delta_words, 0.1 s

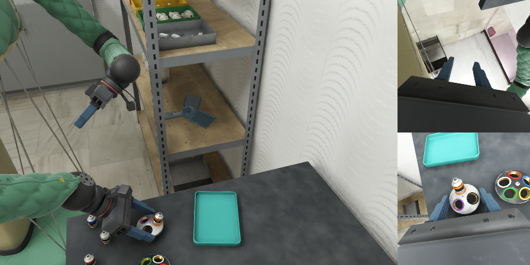R -131 688 495, 71 70 8, 11 0 -99, 70. L -344 538 731, -60 52 -61, 29 -57 -77, 45. Camera 717, 0 62 79, 100 0 0

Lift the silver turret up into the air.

R left 10 up 16 away 2 ccw 1 tipleft 2 close 10 L right 6 down 5 near 14 tipnear 2 cw 3 tipright 3
